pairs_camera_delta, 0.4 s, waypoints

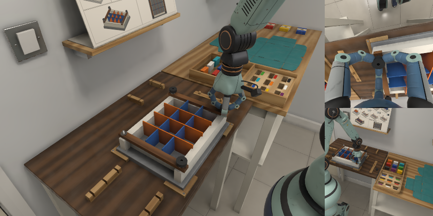R 208 9 755, 3 79 62, -97 17 -17, 22, tips 0 -19 131, 16 8 131, -16 10 132. Base. Camera 554, -2 -79 -61

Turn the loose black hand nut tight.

position x=+1 y=-2 z=-1 rotation rx=+1.5 ry=+43.0 rz=+34.1 grip=-15 thumb thumb_x=+0 thumb_y=+17 thumb_z=-12 index index_x=-24 index_y=-12 index_z=-20 middle middle_x=+23 middle_y=-14 middle_z=-21 | base forward=-1 left=+0 turn_left=+0.0
